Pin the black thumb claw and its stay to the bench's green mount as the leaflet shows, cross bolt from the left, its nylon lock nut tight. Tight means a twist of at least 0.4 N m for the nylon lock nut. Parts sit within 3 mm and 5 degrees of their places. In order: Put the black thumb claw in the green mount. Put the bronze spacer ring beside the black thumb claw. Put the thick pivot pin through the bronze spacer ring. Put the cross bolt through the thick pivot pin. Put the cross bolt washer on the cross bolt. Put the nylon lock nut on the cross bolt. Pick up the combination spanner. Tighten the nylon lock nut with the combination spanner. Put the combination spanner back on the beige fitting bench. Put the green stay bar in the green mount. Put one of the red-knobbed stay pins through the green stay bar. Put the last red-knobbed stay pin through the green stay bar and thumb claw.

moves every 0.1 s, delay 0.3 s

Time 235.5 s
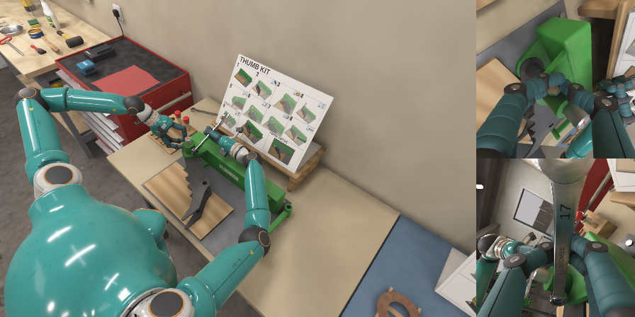C549 R467680442426500567539582543000t500503641i512503646m488503645e511686328 L443694438561579503575441529003t500513645i512503641m488483646e336632420

R477482476534499469500e512505485 L502500502485500514500t500508500i500483504m500498500e526503514
R475488473535499468500 L502500502483500516500t500504500i500485504m500501500
R473493471536500467500t500519486 L503500502480500518500i500491503
R473502471536500467500 L503500501479500519500
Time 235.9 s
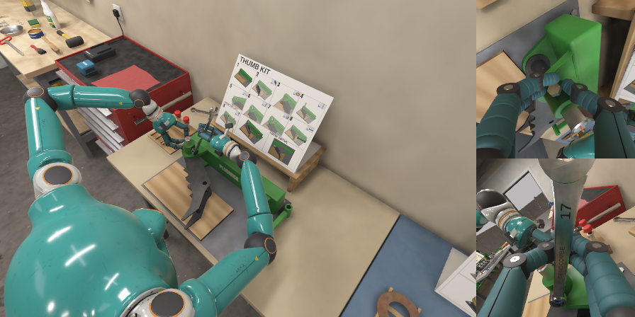C549 R460672434426500567563535569000t500503641i512503646m488503645e516687323 L443695438548587489583459538018t500520645i512490643m488478646e343634424

R474509472536499467500e501516484 L502501501480501519500
R475516474536499467500e498518484 L501501501484501516500
R477521476535499467500e495521484 L501501501487500513500i500499500
R482523481531499471500t500517489i500481489e493521486 L501500501491500509500
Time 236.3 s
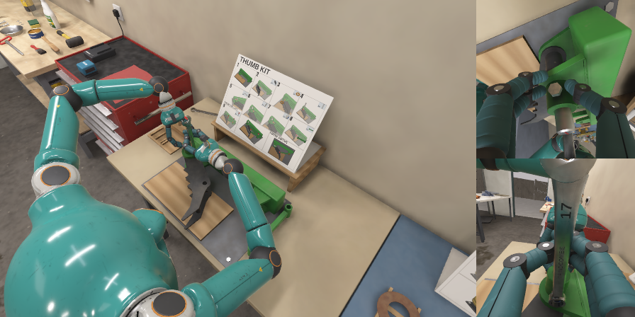C549 R448672421426500568563462568000t500503641i512502646m488503645e518693315 L443695438524589462589495545023t500521645i512482646m488480646e361637431

R487521486526499477500e492518488 L501501500495500505500
R494513493515499487500e495510493 L500501500498500503500
R498504498505500495500e498503498
hold
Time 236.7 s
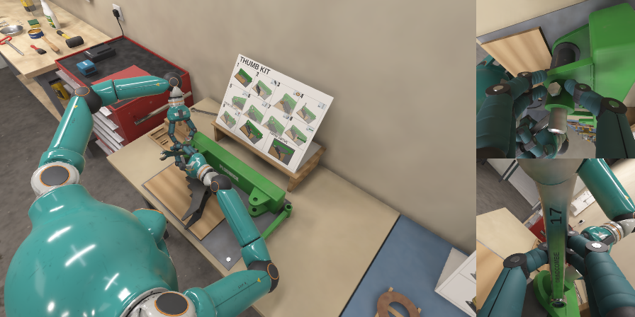C549 R440681413426500567535414538000t500503641i512502646m488503645e515702309 L443695438511585449589514544023t500521645i512481646m488480646e371640433

hold
Rt500515491i500484491m500486493
Rt500509495i500489495m500492496
Rt500503498i500494497m500497498
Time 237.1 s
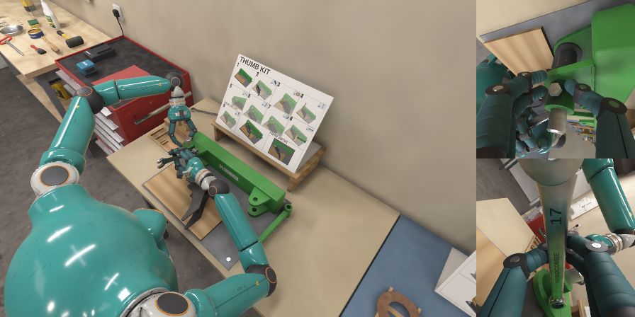C549 R439682412426500568531411533000t500502642i512502646m488503645e515703308 L443695438510585448589516543023t500521645i512481646m488480646e372640433

Rt500497501i500499500m500501501
Rt500496502i500501500m500502501
Rt500496501m500502501
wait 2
L500500500503500497500
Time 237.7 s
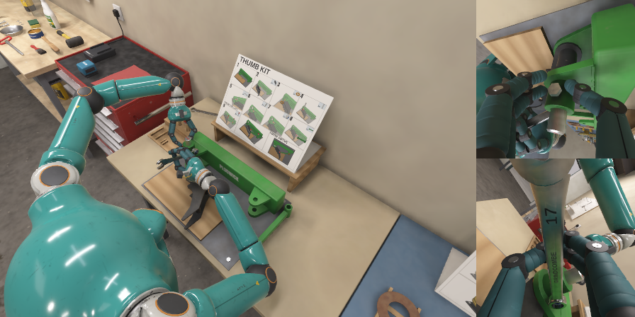C549 R439682412426500567531411534000t500500642i512504647m488505646e515703308 L443695438510585448589516544023t500521645i512481646m488480646e372640433

Rt500497501i500501500 L499499500507500492500
L498499499512499485500
L497499498519499479500
L497498498524499477500
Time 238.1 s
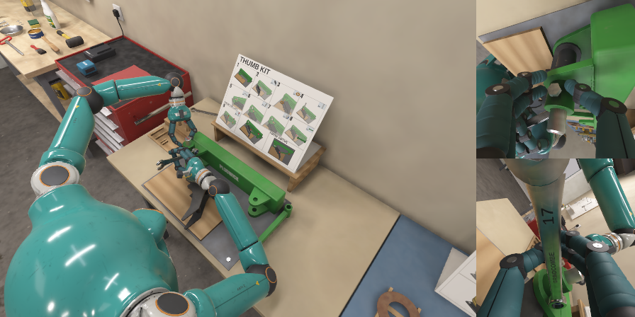C549 R440682412426500567531411534000t500499642i512503646m488506646e515703308 L443695438513586451589511544023t500521645i512481646m488480646e368639432

L498498497526499477500
Rm500501500 L498499497522500481500
Rt500497501 L499499498516500486500
L500500499509500492500
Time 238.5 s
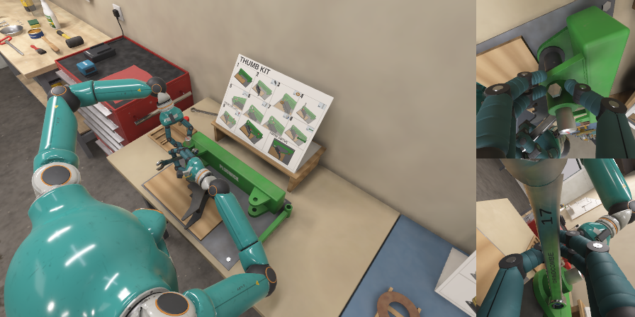C549 R439682412426500567531411534000t500498642i512503646m488506646e515703308 L443695438541589479586471542023t500521645i512481646m488480646e346635426

Ri500502501 L500500499504500497500
L500500500
hold
Ri500501500m500499500
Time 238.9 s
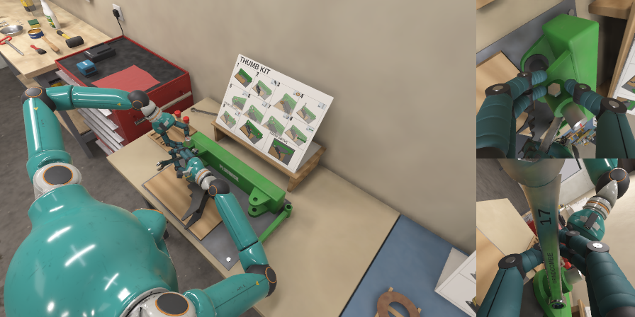C549 R439682412426500567531411534000t500497642i512503646m488506646e515703308 L443694438556583497579448533023t500521645i512481646m488480646e338633422

Rt500503499i500498499m500497499 Lt500496500i500504500m500504500
Rt500513493i500490495m500489495
Rt500521487i500483490m500482491 Lt500496500i500504500m500504500
Rt500516490i500486492m500486493 Lt500496500i500504500m500505500
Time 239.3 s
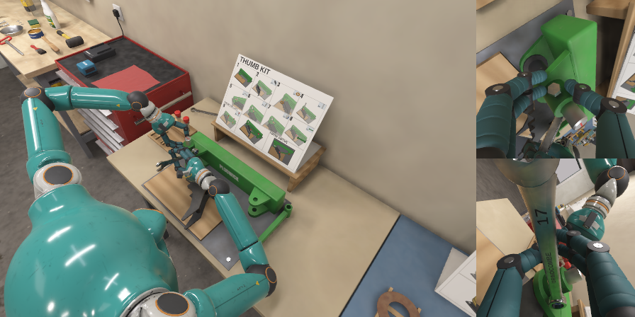C549 R439682412426500567531411534000t500495643i512505647m488506646e515703308 L443694438556583498579448533023t500520645i512481646m488480646e338633422

Rt500508495i500493496m500493496 Lt500496500i500504500m500499500
Rt500501499i500498500m500499499 Lt500496500i500504500m500499500
Rt500495502i500503502m500504501 Lt500496500i500505500
Lt500501500
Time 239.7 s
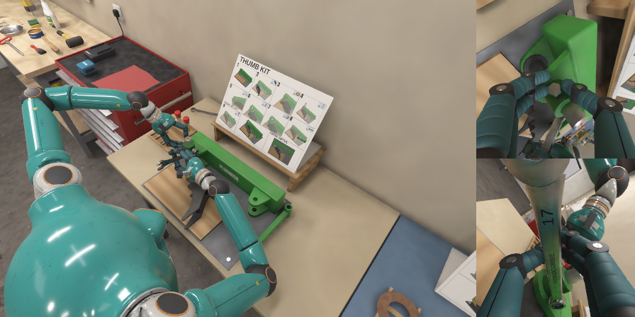C549 R439682412426500567531411534000t500500641i512502645m488502645e515703308 L443694438556583498579448533013t500515645i512486646m488484647e338633422

Ri500502501 Li500505500
Li500505500
Ri500501500 Li500502500
Rt500508496i500494497m500493497 Lt500490496i500505497m500508497
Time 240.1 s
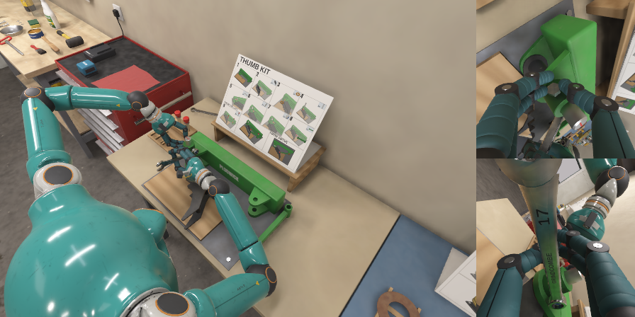C549 R439682412426500567531411534000t500496642i512504647m488506646e515703308 L443694438556583498579448533010t500513645i512491646m488482647e338633422

Rt500518490i500486492m500486493 Lt500480491i500512493m500516494
Rt500523486i500482489m500482490 Lt500499500i500501500m500502500
Rt500516491i500487493m500488494 Lt500492496i500505499m500510497
Rt500508496i500493497m500493497 Lt500482490i500510495m500518492
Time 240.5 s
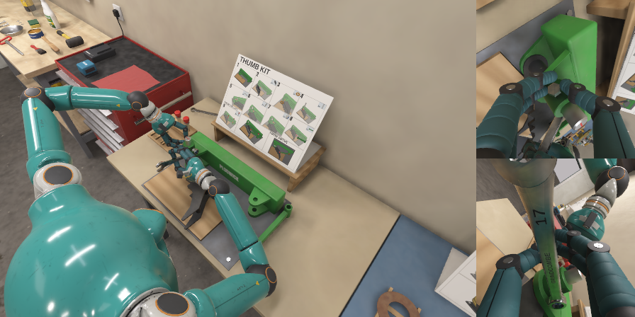C549 R440682412426500567531411534000t500496642i512503646m488504645e515703308 L443694438556583498579448533005t500512644i512496645m488484646e339633422

Rt500501499i500498500m500499500 Lt500477487i500514492m500521491
Rt500495502i500503502m500503502
Rm500503501 Li500510495m500522491
Rt500497501
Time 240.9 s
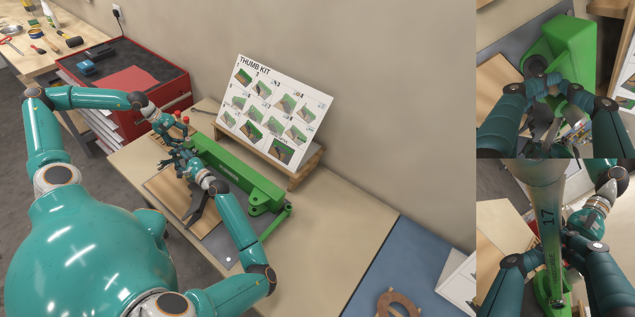C549 R439682412426500568531411534000t500500641i512502645m488503645e515703308 L443694438556583498579448533000t500510644i512503642m488484646e339633422

Lm500522490
Lt500478488i500510494
Rt500503499i500498499m500498499
Rt500512493i500490494m500490495
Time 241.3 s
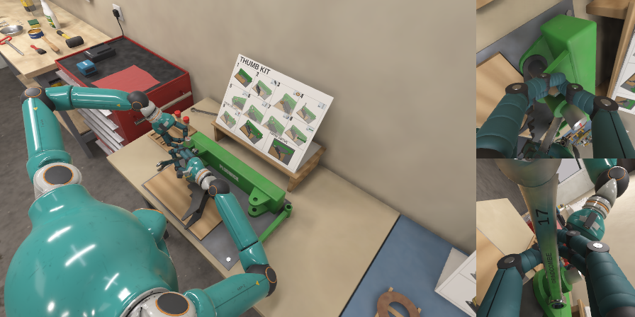C549 R440682412426500568531411534000t500496642i512504647m488506646e515703308 L443694438556583498579448533000t500510644i512505642m488484646e339633422

Rt500521487i500483490m500483491
Rt500516491i500487493m500487494
Rt500508496i500493497m500493497
R501498500498500501500t500501500i500499500m500498500
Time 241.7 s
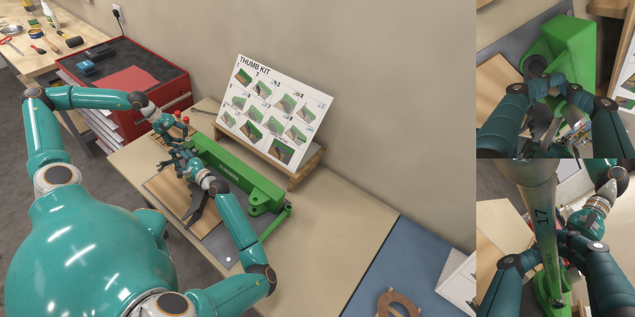C549 R440682412426500567531411534000t500498641i512503645m488504645e515703308 L443694438556583498579448533000t500510644i512505642m488484646e339633422

R503494502494500505500t500495502i500503502m500503502
R505489505489500510500m500503501
R509484509483500516500t500497501i500502501 L499500500500500499500
R513481513477500521500 L499500500501500499500
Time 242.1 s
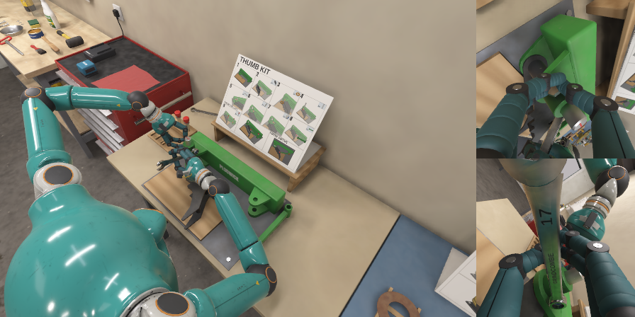C549 R440682412426500567532412536000t500498641i512503646m488504645e515702309 L443694438556583498579448533000t500510644i512505642m488484646e339633422

R517481518472500526500t500508497i500495498m500495498 L500499500502500499500
R521482523468500529500t500518491i500486493m500487494e504480515 L500499500502500498500
R524488526466500531500t500524486i500481489m500482490e503480516
R528493528465501532500t500517490i500486492m500487493 L500500500502500498500
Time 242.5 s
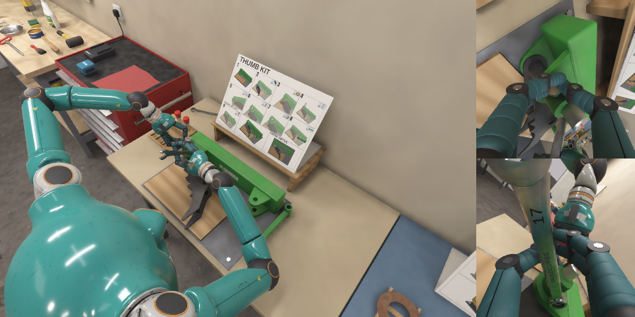C549 R444675417426500567553438558000t500493643i512505647m488506646e517696313 L443694438556583498578447533000t500510644i512505642m488485646e338633422

R528501528464501533500t500509495i500492496m500493497 L500500500502500498500
R528507528464500533500t500502498i500498499m500498499 L499500500502500498500
R526514526465500532500t500496501i500503501m500503501 L500500500502500498500
R522519522467501530500t500496501i500503501m500503501 L500500500502500498500
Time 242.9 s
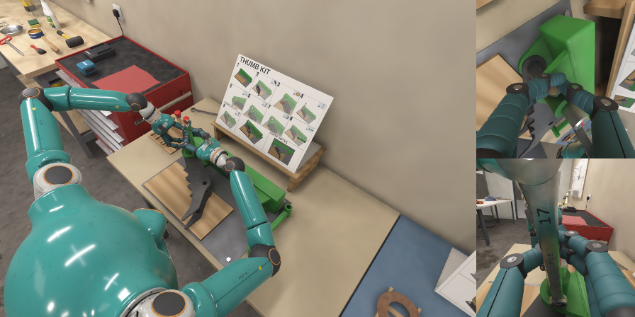C549 R455670429426500567567504574000t500500641i512501645m488503644e516689321 L443694438559581500577444531000t500511644i512505642m488485646e337633421

R519523518469501528500i500502501 L499500500502500498500
R514521513475500523500e492495510
R509517509481500517500e494496507 L500500500501499499500
R504512505488500511500t500501500i500499500m500499500e496498504
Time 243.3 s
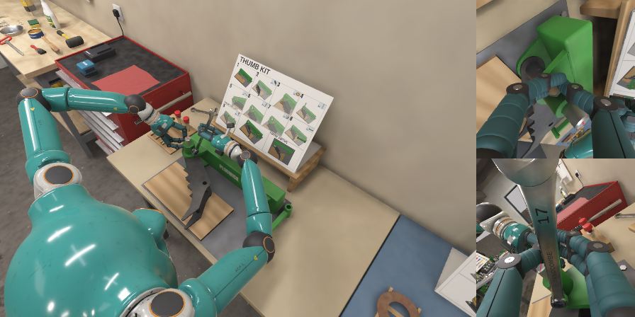C549 R465676440426500567549568554000t500496642i512504646m488505646e512686327 L443694438560580502576442530000t500511644i512505642m488485646e336632420

R501506502494501505500t500505499i500496498m500497499e498500501 L500499500501500499500
Rt500514494i500488494m500489495 L500499500
R500500500t500522487i500481489m500483490
Rt500521487i500481489m500483490
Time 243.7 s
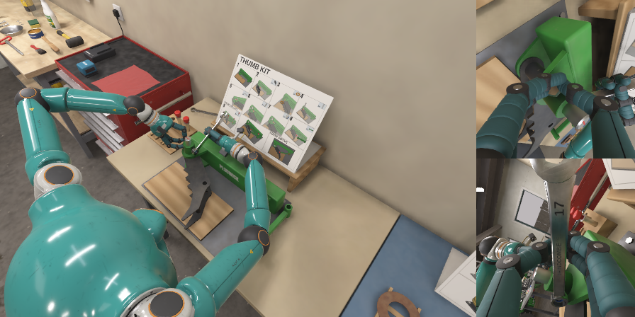C549 R468683443426500567530589534000t500496642i512505647m488506646e510685329 L443694438561579503575441530000t500511644i512505642m488485646e335632420

Rm500484491
Lt500480490i500508496m500518493
R500499499502500499500t500518489 Lt500491496i500503498m500508497
R499497499504500497500 Lt500501500i500499500m500499500
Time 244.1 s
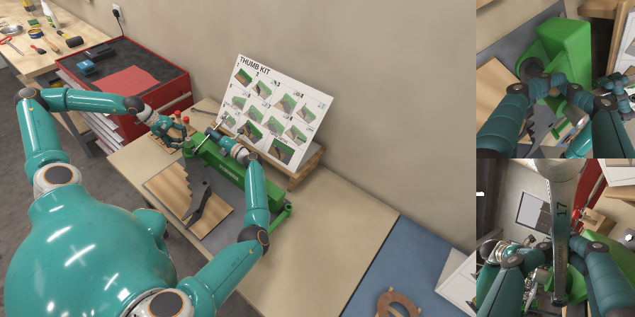C549 R468683443426500568530589533000t500501641i512502645m488503644e509685329 L443694438561579504575440529000t500511644i512505642m488485646e335632420

R498494498506500494500t500519489i500481490 Lt500502500i500498500m500498500
R496490496509499491500 L500500500500500500500t500503500i500497500m500497500
R492485492516499485500 L500500500497500503500t500503500i500496500m500497500
R488480487524500478500 L501500500493500506500t500505500i500484502m500494500
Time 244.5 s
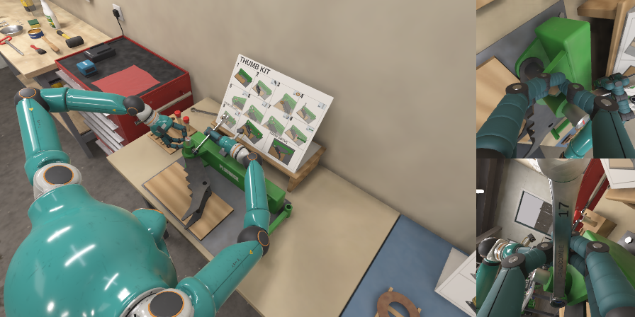C549 R468682443426500568534586538000t500502641i512502645m488503644e510686329 L443694438562579504575440529002t500513645i512504642m488483646e335632420

R483479481530500473500e513504486 L502500501489500510500t500505500i500482503
R479481477534500469500 L501500502486500513500i500484503m500498500e525502513
R475486474536499467500 L502500502483500516500t500503501i500490503m500502501
R473492472536499467500 L502500502481500518500m500504501
